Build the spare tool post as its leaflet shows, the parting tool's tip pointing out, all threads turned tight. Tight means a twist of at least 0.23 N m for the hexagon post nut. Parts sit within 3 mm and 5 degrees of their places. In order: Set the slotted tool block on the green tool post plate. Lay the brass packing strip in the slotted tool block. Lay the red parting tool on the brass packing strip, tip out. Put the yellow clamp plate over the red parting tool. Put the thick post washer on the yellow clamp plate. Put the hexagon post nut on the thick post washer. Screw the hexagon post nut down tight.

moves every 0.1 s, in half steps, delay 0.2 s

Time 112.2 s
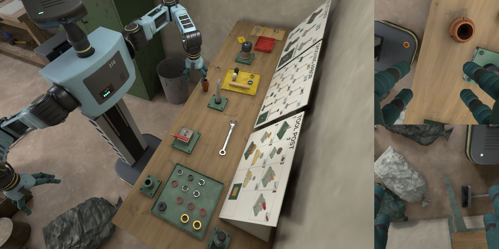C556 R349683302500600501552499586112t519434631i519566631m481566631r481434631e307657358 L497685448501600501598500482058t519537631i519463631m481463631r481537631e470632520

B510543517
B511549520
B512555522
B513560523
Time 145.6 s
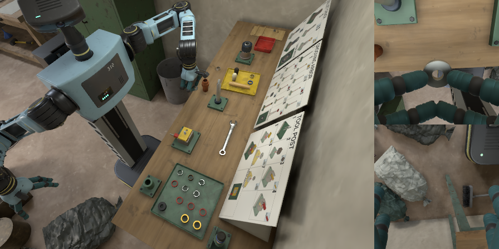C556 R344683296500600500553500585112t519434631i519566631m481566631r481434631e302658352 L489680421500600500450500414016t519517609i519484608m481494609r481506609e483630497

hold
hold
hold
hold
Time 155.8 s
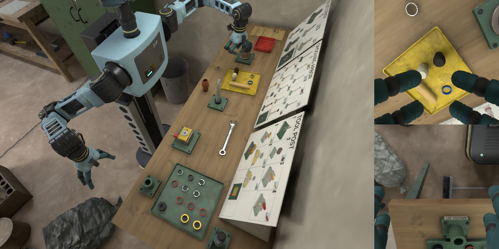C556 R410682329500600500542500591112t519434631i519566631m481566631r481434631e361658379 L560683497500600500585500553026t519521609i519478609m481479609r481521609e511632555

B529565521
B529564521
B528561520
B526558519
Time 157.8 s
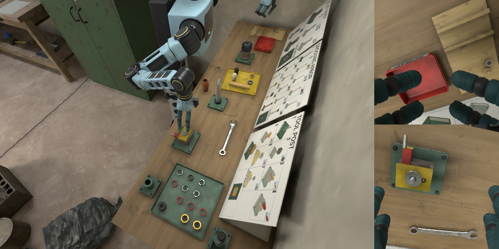C556 R486682383500600500527500596112t519434631i519566631m481566631r481434631e429658424 L607683572500600500576500566026t519521609i519478609m481479609r481521609e549632622

L567552523
L583564529
L593572532
L597576535501498497500
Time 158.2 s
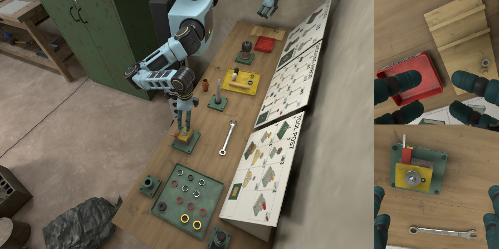C556 R486682383500600500527500596112t519434631i519566631m481566631r481434631e429658424 L616690575499600500576501566026t519521609i519478609m481479609r481521609e554633619

L595574536
L588568533
L575558527
L560548523
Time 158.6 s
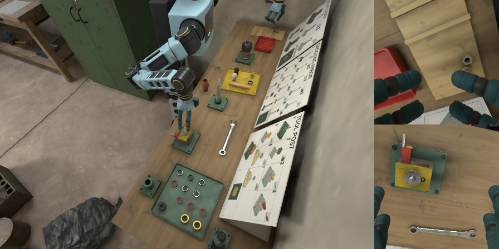C556 R486682383500600500527500596112t519434631i519566631m481566631r481434631e429658424 L630700580498600499575502566026t519521609i519478609m481479609r481521609e564636613

L539532515
L520516509
L507504503501498497500
hold
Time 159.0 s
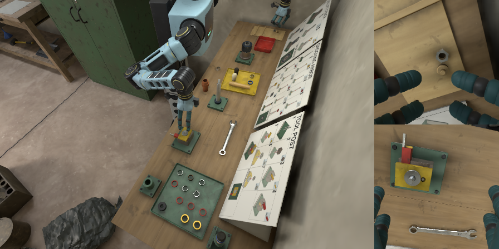C556 R486682383500600500527500596112t519434631i519566631m481566631r481434631e429658424 L640708583499600500575501566026t519521609i519478609m481479609r481521609e569639608

hold
hold
L497518502500510500500t500499499i500502499m500502499r500498499
L494536502500518500500t500497499i500505498m500505498r500495498
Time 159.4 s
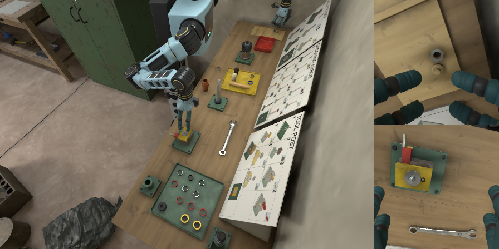C556 R486682383500600500527500596112t519434631i519566631m481566631r481434631e429658424 L640708583500600500575500567026t519521609i519478609m481479609r481521609e569639608

L492548503500524500500t500499500i500502499m500502499r500498499
L494546502502522499500t500500501i500500501m500499501r500501501
L496540501502516499500m500498501r500502501
L497532499
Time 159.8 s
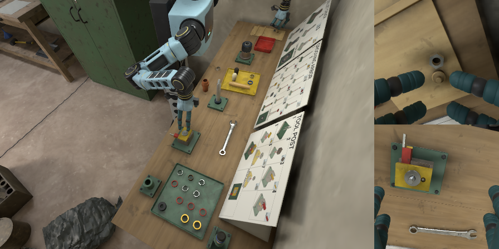C556 R486682383500600500527500596112t519434631i519566631m481566631r481434631e429658424 L639715584499600500581500558022t519520608i519481608m481481608r481519608e569641607

L497526499
L498520501
L498512501
hold
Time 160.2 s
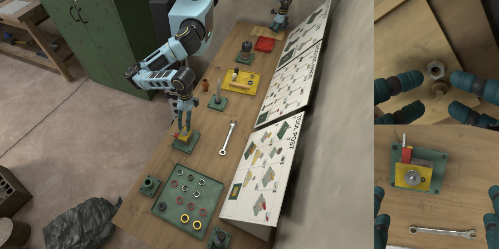C556 R486682383500600500527500596112t519434631i519566631m481566631r481434631e429658424 L639720584500600500583500555024t519520609i519480609m481480609r481520609e570642606

hold
Lt500495500i500505500m500505500r500495500
hold
Lt500495500i500505500
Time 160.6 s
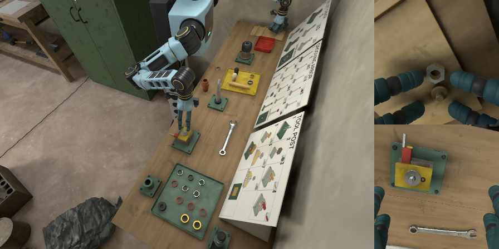C556 R486682383500600500527500596112t519434631i519566631m481566631r481434631e429658424 L639721584500600500583500555022t519519609i519481609m481481609r481519609e570642606

Lt500495500i500505500m500505500r500495500
Lt500495500i500505500m500505500r500495500
Lt500497500i500503500
Lt500501500i500499500m500505501r500495501
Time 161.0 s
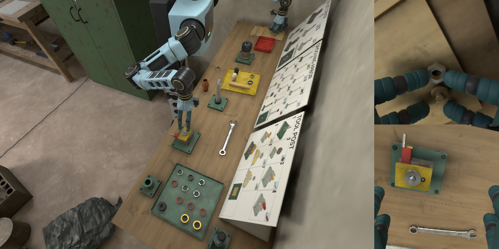C556 R486682383500600500527500596112t519434631i519566631m481566631r481434631e429658424 L639720584500600501583500555009t519512609i519487609m481488609r481512609e570642606

Lm500505501r500495501
Lm500505500r500495500
Lt500499500i500501500
Lt500497499i500504498m500502498r500498498
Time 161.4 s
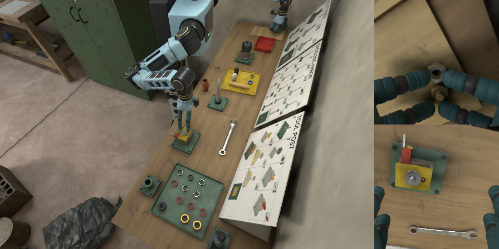C556 R486682383500600500527500596112t519434631i519566631m481566631r481434631e429658424 L639720584500600501583500555011t519513609i519486609m481493609r481507609e570642606

Lt500497498i500505497m500502497r500498497
Lt500497498i500505497m500503497r500497497
hold
L498502501t500497499i500504498m500503498r500497498
Li500505498m500504498r500496498
Lt500496498i500506497m500504497r500496497
Lm500505497r500495497
Li500507496m500505496r500495496
L498496501
L498484501
L498468497497498499500t500495497i500508495m500506496r500494496
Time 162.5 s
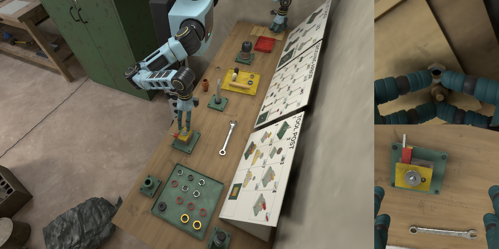C556 R486682383500600500527500596112t519434631i519566631m481566631r481434631e429658424 L639720584500600501583500555007t519511608i519488608m481494608r481506608e570642606

L493450490499494498500
L486438471500490500500
L474432443500484500500e492476510
L465434418500480500500e501472504
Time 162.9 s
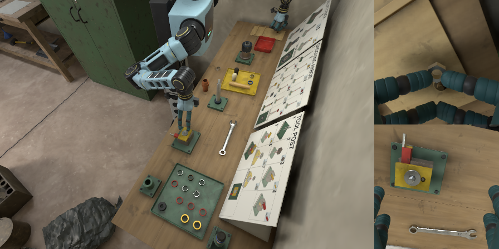C556 R486682383500600500527500596112t519434631i519566631m481566631r481434631e429658424 L639714582500600500582500557007t519511609i519488608m481494608r481506607e569640608

L459434400498478501500e504474499
L455436391498476501500e509484492
L451436389499476503500e516488485
L451436389499476503500e522488479
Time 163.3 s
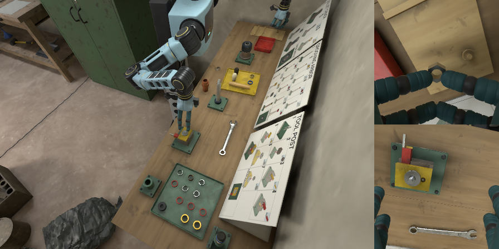C556 R486682383500600500527500596112t519434631i519566631m481566631r481434631e429658424 L632702565501600500573499568007t519511608i519489608m481494608r481506608e569636608

L451438389498476501500e527488473
L453436388498474501500e530486469
L452436386498474501500e534484461
L452436386498474501500e539482453
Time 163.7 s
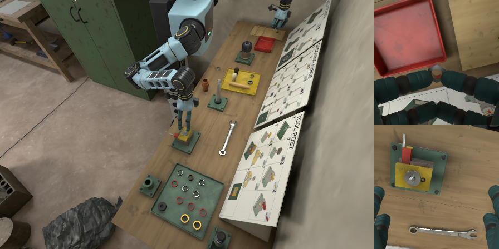C556 R486682383500600500527500596112t519434631i519566631m481566631r481434631e429658424 L625692547501600500563499578007t519511608i519488608m481494608r481506608e572634605

L450436387499476503500e540482445
L451438389501476502500e542478437
L451438389500476500500
L453438392500476500500
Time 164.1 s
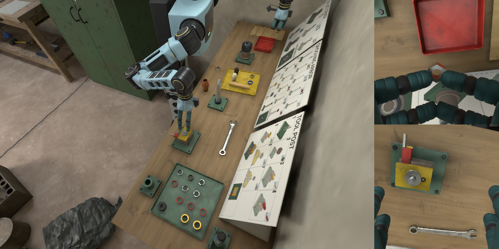C556 R486682383500600500527500596112t519434631i519566631m481566631r481434631e429658424 L617682529500600501552499586007t519511608i519488609m481494608r481506608e578631597

L455440395498476501500
L460446406498480501500
L465456420498482501500
L473466444498488501500
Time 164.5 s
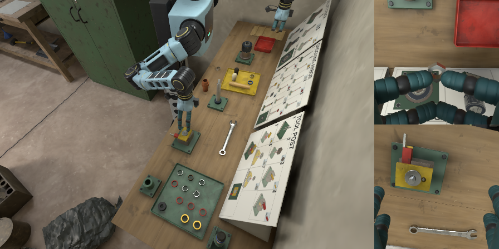C556 R486682383500600500527500596112t519434631i519566631m481566631r481434631e429658424 L611673514500600501541499591007t519511608i519488609m481494608r481506608e584627585

L482480469498492501500
hold
hold
L498498501
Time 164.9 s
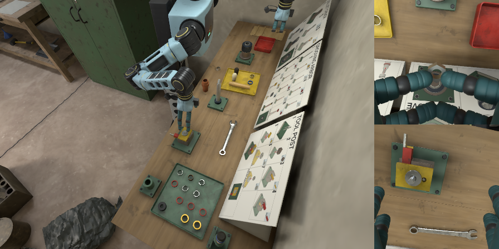C556 R486682382500600500527500596112t519434631i519566631m481566631r481434631e429658424 L607669506500600500536500593007t519511608i519488609m481494608r481506608e586625579

hold
hold
B498496499
B495490497
B492483494
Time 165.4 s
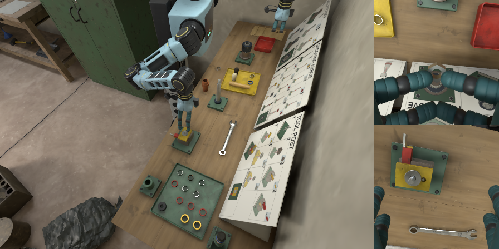C556 R486682383500600500527500596112t519434631i519566631m481566631r481434631e429658423 L607669506500600500536500593007t519511608i519488609m481494608r481506608e586625578

B489477492
B486470490
B483464488
B480458486
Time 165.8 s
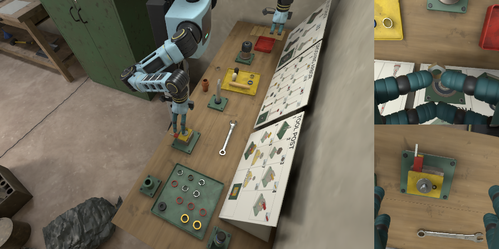C556 R476682375500600500529500596112t519434631i519566631m481566631r481434631e420658417 L600669495500600500538500592007t519511608i519488609m481494608r481506608e580625568

B477454484
B475449483
B473445481
B471442480
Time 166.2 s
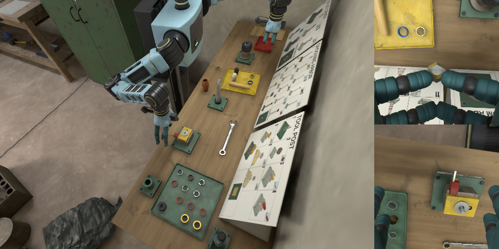C556 R458682361500600500533500594112t519434631i519566631m481566631r481434631e401658404 L587669477500600500542500591007t519511608i519488609m481494608r481506608e569625547

B470439479
B469437479
B469436478
B468436478
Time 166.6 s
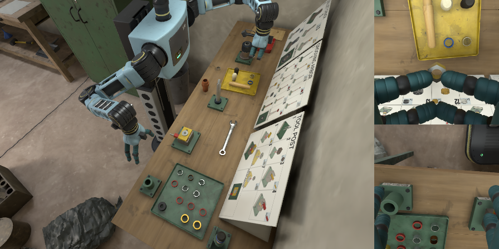C556 R429682342500600500538500592112t519434631i519566631m481566631r481434631e375658388 L566669449500600500547500588007t519511608i519488609m481494608r481506608e551625520

B468437478
B469438479
B471439480
B472442481
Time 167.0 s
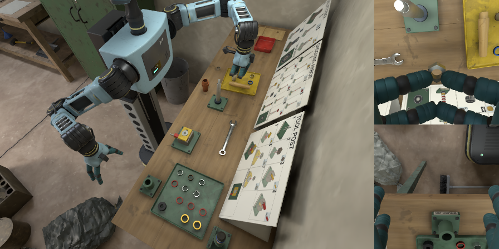C556 R397683323500600500545500590112t519434631i519566631m481566631r481434631e346658373 L540669421500600500553500585007t519511608i519488609m481494608r481506608e531625493

B473446481
B475450483
B478454485
B481460486
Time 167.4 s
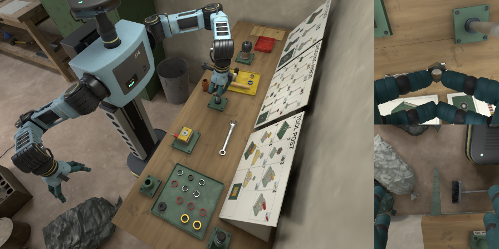C556 R365683307500600500550500586112t519434631i519566631m481566631r481434631e321658361 L514669395500600500558500581007t519511608i519488609m481494608r481506608e512625471

B483465488
B486471490
B489478492
B493485495
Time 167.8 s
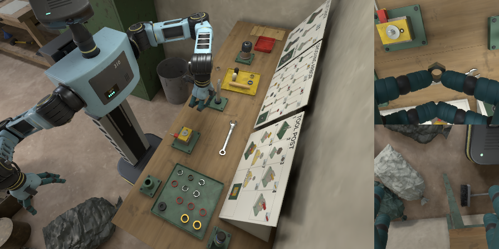C556 R346683298500600500553500585112t519434631i519566631m481566631r481434631e304658354 L498669382500600500561500579007t519511608i519488609m481494608r481506608e499625458

B496492498
hold
hold
hold
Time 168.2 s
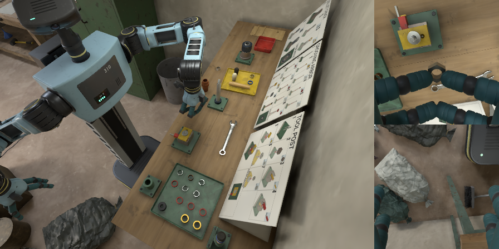C556 R341682296500600500554500584112t519434631i519566631m481566631r481434631e300658353 L494669378500600500562500578007t519511608i519488609m481494608r481506608e496626454

hold
hold
hold
hold
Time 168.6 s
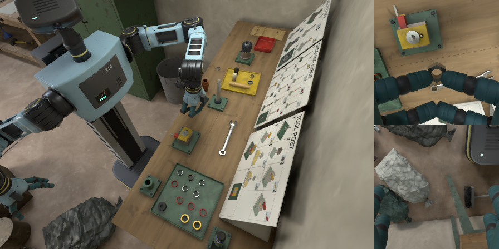C556 R341682296500600500554500584112t519434631i519566631m481566631r481434631e300658353 L494669378500600500562500578007t519511608i519488609m481494608r481506608e496625454

hold
L494520494
L486544485
L477574476
